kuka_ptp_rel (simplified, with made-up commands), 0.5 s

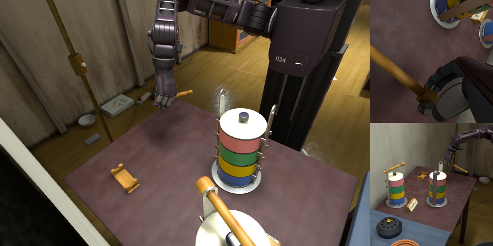R joints 123 49 -126 98 101 -65 -43, 520 -259 169, 18 -56 -81, 23 82 -52, 20, tips 12 23 104, 18 56 105, 3 55 106, -10 50 102, -23 52 92. Torso joints 532. Base. Camera 882 184 564, -54 -51 -67, -64 77 -7

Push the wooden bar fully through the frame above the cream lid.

PTP_REL {A1 5.57, A2 0.73, A3 0.51, A4 0.20, A5 1.92, A6 0.16, A7 19.25}
GRIP(5.1)
SET_thumb({thumb_x 1.5, thumb_y -0.1, thumb_z 0.0})
SET_middle({middle_x 0.9, middle_y -1.3, middle_z -0.6})
